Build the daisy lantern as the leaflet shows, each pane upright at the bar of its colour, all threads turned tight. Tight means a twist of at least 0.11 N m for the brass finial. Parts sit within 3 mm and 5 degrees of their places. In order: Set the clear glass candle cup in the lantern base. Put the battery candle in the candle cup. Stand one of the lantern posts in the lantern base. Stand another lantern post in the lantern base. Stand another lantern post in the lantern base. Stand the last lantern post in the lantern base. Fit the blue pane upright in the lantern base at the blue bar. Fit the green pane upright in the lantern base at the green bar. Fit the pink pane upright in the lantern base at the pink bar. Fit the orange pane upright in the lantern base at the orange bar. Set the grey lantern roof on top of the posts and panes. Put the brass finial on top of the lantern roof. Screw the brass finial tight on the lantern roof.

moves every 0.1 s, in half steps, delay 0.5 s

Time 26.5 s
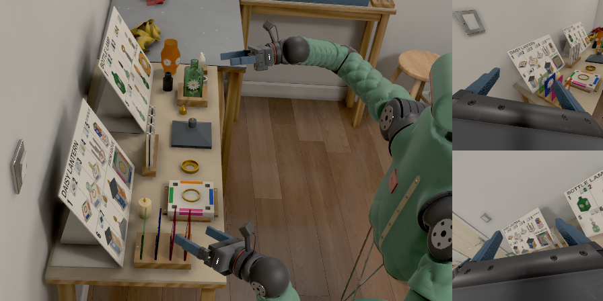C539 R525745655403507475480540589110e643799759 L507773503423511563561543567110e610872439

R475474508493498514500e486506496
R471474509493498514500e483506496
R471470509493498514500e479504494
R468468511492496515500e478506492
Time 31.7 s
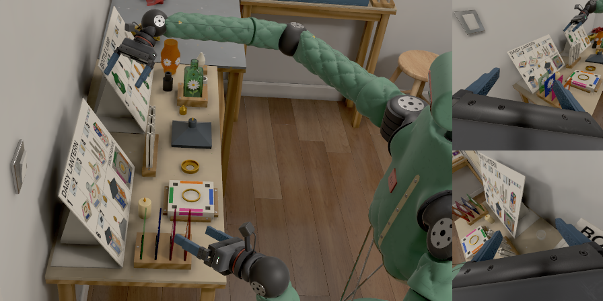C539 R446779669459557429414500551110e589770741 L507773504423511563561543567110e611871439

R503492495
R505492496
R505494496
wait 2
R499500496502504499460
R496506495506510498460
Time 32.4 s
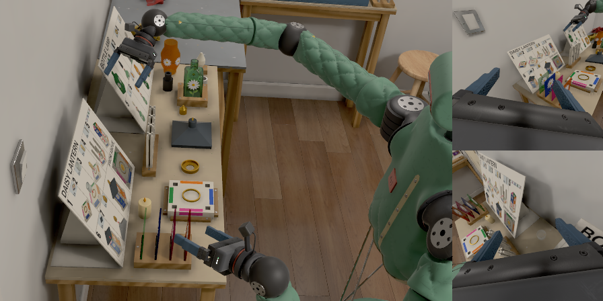C539 R446779668459557429414500551110e589770741 L507773504423511563561543567110e611871439

R491514492509518495460
R485522492512524493473
R483530489514530488500
R483532489514532488500
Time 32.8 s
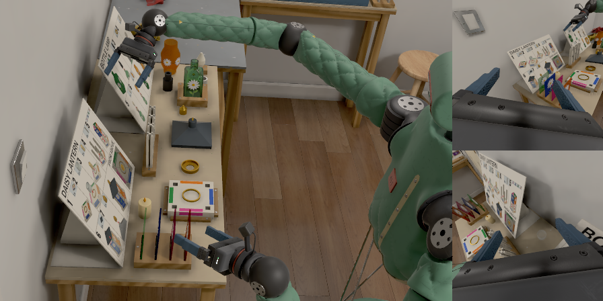C539 R446778668458557429414500551110e589770741 L507773504423511563561543567110e611871439

R483530489514532488500
R484530490513532487500
R484530490511532485500
R484530490511532485500e460480468
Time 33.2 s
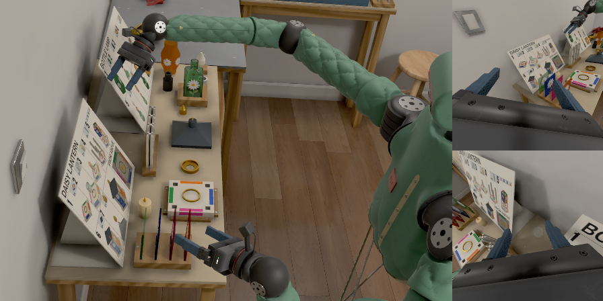C539 R443784666451566443424500565068e588767740 L507772503423511563560543567110e611871439

R485532489511532485500e458480465
R485530489510532484500e454484460
R485534489509532482500
R487536487507532484500
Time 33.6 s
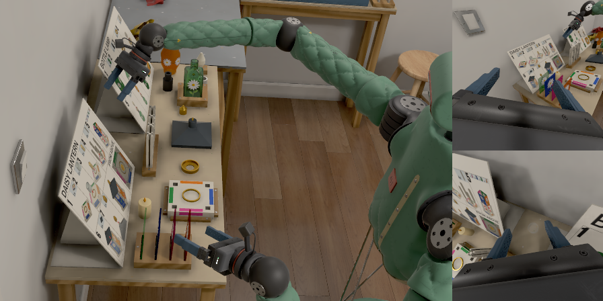C539 R439791665447574459440501580068e585764738 L507773503423511563561543567110e611871439

R488544486507532484500
R488550489506532482500
R490560488504530483500
R491570489503528485500
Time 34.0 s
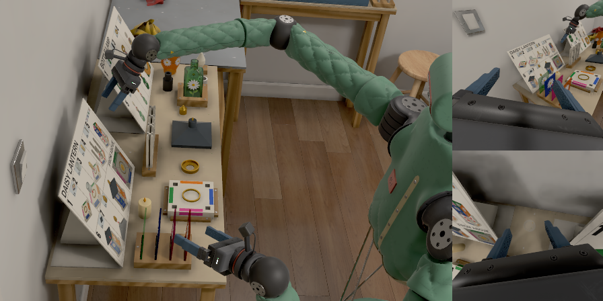C539 R435800662449584480463500593068e576759730 L507773503423511563561543567110e610872439

R495568491502520490500e464520463
R496562493500512494500e473518471
R500544497e482522481
R502526499
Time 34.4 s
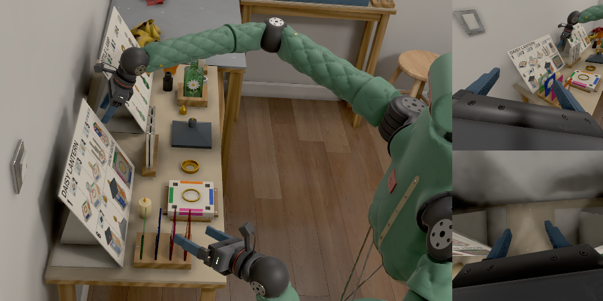C539 R432810661456590493484500599068e570758724 L507773504423511563561543567110e610871439

R502508499500500500500
R503500497
hold
hold
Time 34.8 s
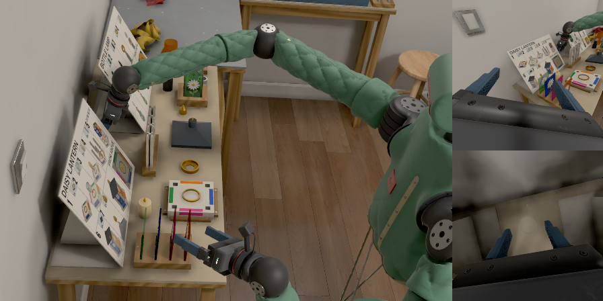C539 R430825659462593499497500600068e564761719 L507773504423511563561543567110e610872439

hold
R499506498
R497520497
R495538497
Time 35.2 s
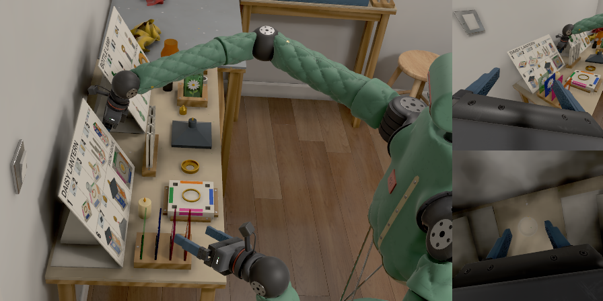C539 R430828659462593499497500600068e563763718 L507773503423511563561543567110e610871439

R495546497
R495534497
R497520497
R502506499
hold
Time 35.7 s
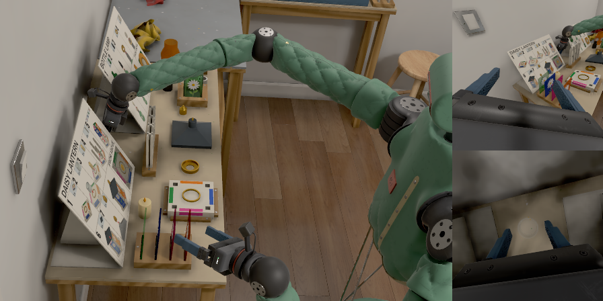C539 R429833659463593499497500600068e562766717 L507773503423511563561543567110e610871439

hold
R502496499500500500473
hold
hold
